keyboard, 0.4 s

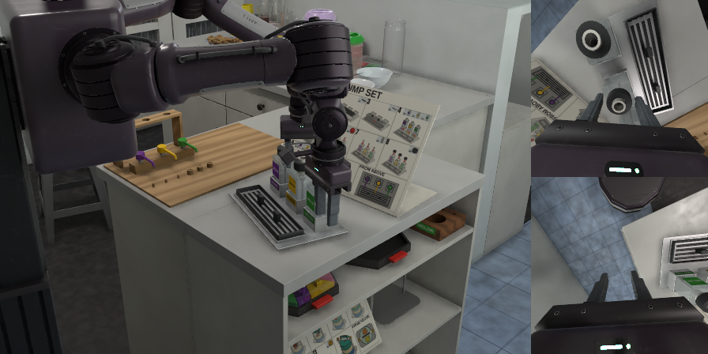R 116 624 1126, 0 100 0, -40 0 92, 40. L 84 648 1440, 0 100 0, -100 0 2, 58. Base. Camera 783, -1 43 90, 100 1 0

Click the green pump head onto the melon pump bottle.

L> a1 r28 w1
